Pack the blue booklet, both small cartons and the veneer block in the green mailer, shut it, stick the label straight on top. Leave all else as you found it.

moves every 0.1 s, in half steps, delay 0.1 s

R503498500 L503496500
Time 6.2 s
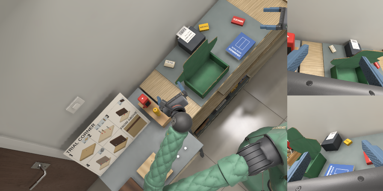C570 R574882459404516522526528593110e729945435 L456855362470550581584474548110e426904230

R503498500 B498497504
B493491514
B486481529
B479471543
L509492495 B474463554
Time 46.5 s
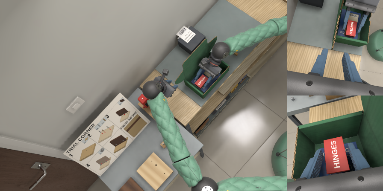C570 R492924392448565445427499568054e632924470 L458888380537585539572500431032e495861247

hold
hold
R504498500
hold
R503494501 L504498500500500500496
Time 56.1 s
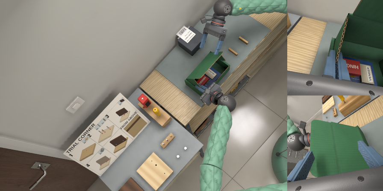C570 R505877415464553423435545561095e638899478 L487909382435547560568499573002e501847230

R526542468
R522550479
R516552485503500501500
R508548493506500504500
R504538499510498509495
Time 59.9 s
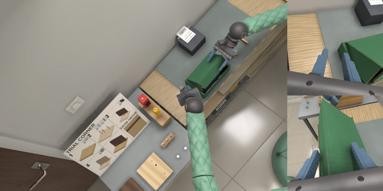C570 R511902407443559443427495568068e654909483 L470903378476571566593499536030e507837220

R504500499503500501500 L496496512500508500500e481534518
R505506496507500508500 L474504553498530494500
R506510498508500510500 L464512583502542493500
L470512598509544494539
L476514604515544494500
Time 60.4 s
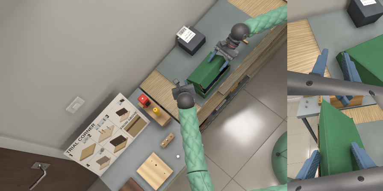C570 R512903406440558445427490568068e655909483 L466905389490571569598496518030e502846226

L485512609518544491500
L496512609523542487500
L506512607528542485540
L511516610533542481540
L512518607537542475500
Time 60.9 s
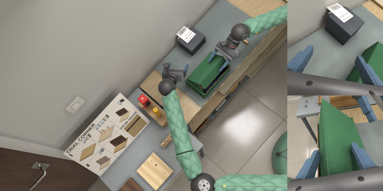C570 R511903406440558445427490568068e655909483 L463909417527555579596486477101e493875252

L514518596540538469500
L513518583542532464500
L512514564538524466500
L509510546528518474500
L507502523518510485500
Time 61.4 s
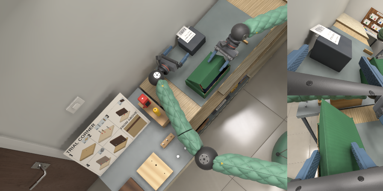C570 R511903406440558445427490568068e655909483 L465914438559519579581475446109e497908285

hold
hold
hold
R502500499503500501500 L503498501
R505506496509500507500 L506502515
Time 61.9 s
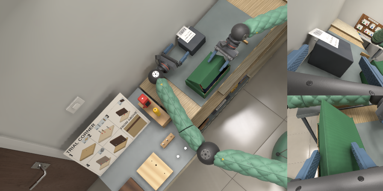C570 R512903406440558445427490568068e655909483 L466914441563509577576474441109e500912292

R508514493516500513500 L511506528
R510520492520500518500 L517504532e519502555
R508520493521500520500 L520502529e516498547
R506520493518500519500 L520498522
R506518493514500514500 L521498520
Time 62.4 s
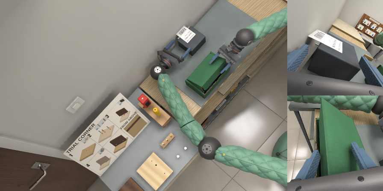C570 R513907405433556452430472565068e659910484 L468916448563509577576474441109e502912298

R506512493498500494500 L520496518
R507508491480500476512 L522498517
R510508487473500470500 L519496516
R512512487476500473500 L519498516
R510512487480500478500 L519496516
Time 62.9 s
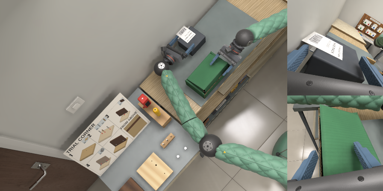C570 R515910403438558447428484567080e659912484 L474916454563509577576474441109e503912301

R505514491484498481500 L518496514
R504512494487498484500
R502512495491500488500 L504496500
hold
hold
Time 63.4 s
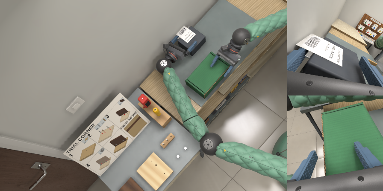C570 R516914402446559440427501568080e658914483 L477916457563509577576474441109e504913303

R499498498499500498500
hold
Re493498498
Re497478503
Re501458508
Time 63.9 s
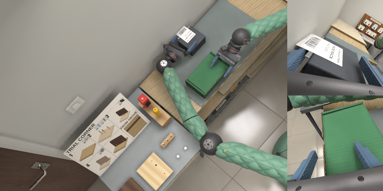C570 R516914402446559440427501568080e658914483 L477916457563509577576474441109e504913303

Re501450508
Re500450506
Re498446505
Re500450504
Re499452503
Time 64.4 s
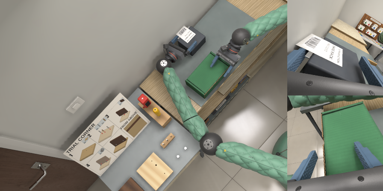C570 R516914402446559440427501568080e660899485 L477916457563509577576474441109e504912303

Re494448500
Re494452500 Le509510524
Re493456498 Le509508524
Re492454497
Re491454495
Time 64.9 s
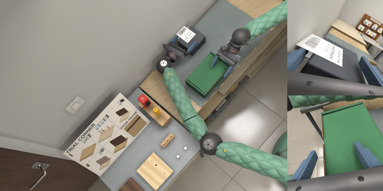C570 R516914402446559440427502568080e661884486 L477916457563509577576474441109e504913303

Re491458495
Re490472495
hold
hold
hold
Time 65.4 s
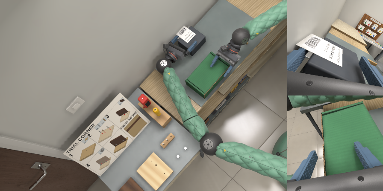C570 R516914402446559440427502568080e662873486 L477916457563509577576474441109e504912303

hold
R501476502501500502460
R500456515504502505460
R497450548510508513460e520484503
R493456580516514524463
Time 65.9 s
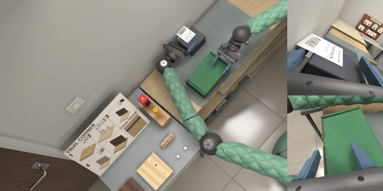C570 R516909405444559442427498569055e663871486 L477916457563509577576474441109e504912303

R488466601522514530500 L501494497503500501500
R482474608528510532500 L500492496506500504500
R475484606533502534500 L500492494507500506500
R468490605540496536500e504536505 L500492494507500508500
R460494600544490536500e495544504 L500492496508502510500
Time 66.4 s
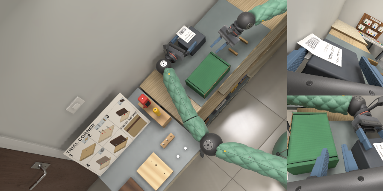C570 R512902430426552458437467570029e675870488 L476915457563508577577478440109e504913303

R455498599549486537500e486556503 L503490497508502510500
R453500600551482538500e475568501 L504490499509502512500
R454500595549482539500 L504490499508500510500
R450504591548482539500 L506490500507500508500
R443508580546480540500 L507490502507500508500
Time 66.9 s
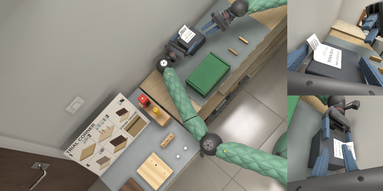C570 R499902460414539467451419533029e673883489 L477914457563509578578491438109e504913303

R438510567542480542500 L510490503507502506500
R437514559538480541500 L509492501504502505500
R448514542530482533500
R460512529524486527500
R479502512513492516500
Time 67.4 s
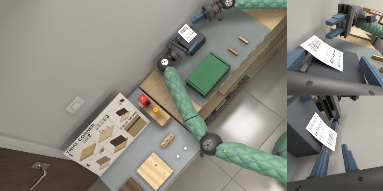C570 R484907476410521462478402497029e659911484 L478913458563509577578496437109e504913303

R492498501
hold
hold
hold
hold
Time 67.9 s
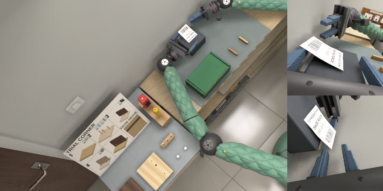C570 R482907477410518460484402493029e656917482 L478913458563509577578496437109e504913303

R500496496 L501496497
R500494494
hold
L501496497
hold
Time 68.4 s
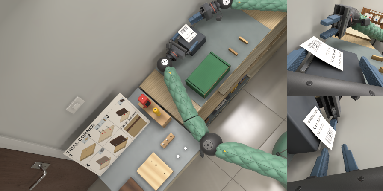C570 R482907477410518460483402493029e655917481 L478913458563509577578496437109e504913303

hold
hold
R491502499501500502500 L501494497
R481508501499500503500 L501492497
R476508494 L501492497501500502500
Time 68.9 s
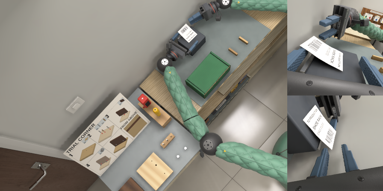C570 R480908477410517460484402493029e655917481 L478912458563509577578496437109e504913303

R478500487e464504486 L501492497
R479496480 L503492497
R483492479
R489490483
R491484488
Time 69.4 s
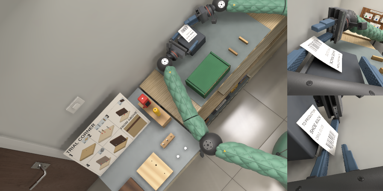C570 R475909474410517460485401493029e649917479 L479912458563509577578497437109e504912303

hold
hold
R501494497
R500494496500500500471
hold
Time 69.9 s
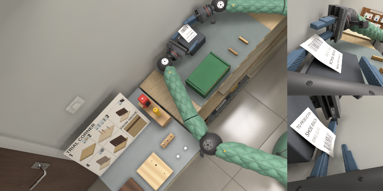C570 R474907474410517460485401493029e648916479 L479912458563509577578497437109e504912303

hold
hold
hold
hold
hold
